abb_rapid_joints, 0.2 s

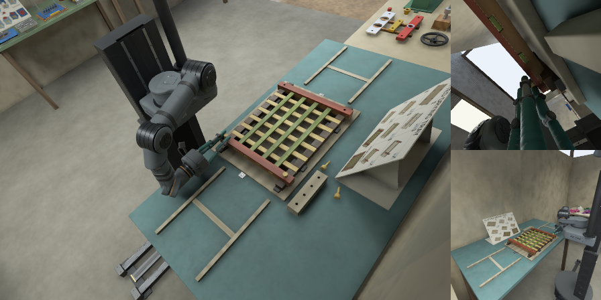R joints -27 100 86 90 -22 115 -132, 294 44 62, -2 100 1, 8 1 -100, 21. Torso joints 760. Base. Camera 895 -349 869, -53 33 -78, 70 69 -18
MoveAbsJ [-27.5,100.2,86.0,90.2,-22.1,115.5,-132.0], vmax, fine, tool0;
g_MoveTo 20.6;
Set_torso [760.4];
Set_base [0.0,0.0,0.0];

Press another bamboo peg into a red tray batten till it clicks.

MoveAbsJ [-28.1,100.4,86.6,89.5,-21.2,114.1,-131.3], vmax, fine, tool0;
g_MoveTo 12.4;
Set_base [0.0,0.1,0.0];
